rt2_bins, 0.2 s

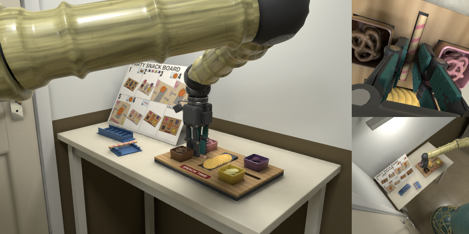R 757 -195 37, -1 0 -100, 99 -13 -1, 19. Base. Camera -22 -773 417, 73 63 -27, 65 -76 0

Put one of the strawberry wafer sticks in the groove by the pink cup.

0 128 128 130 128 128 128 212 128 128 128
